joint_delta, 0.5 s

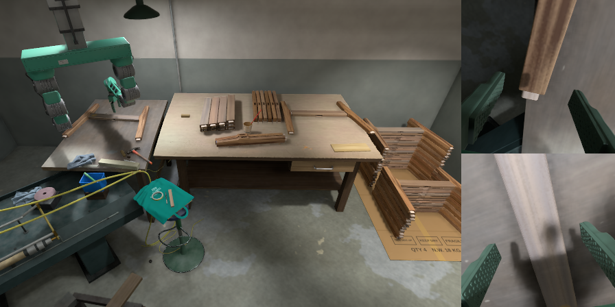R joints -9 -11 49 60 139 120 93, 468 -164 922, 0 0 -100, -81 58 0, 97. L joints 5 -10 24 90 47 -129 6, 419 269 918, 0 0 -100, -58 -81 0, 77. Torso joints 438. Base. Camera -1999 32 2122, 70 -38 -60, -48 -88 0

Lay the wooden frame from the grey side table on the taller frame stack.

R500497507505492514492500 L500501501509511483511500 T470 B500500500
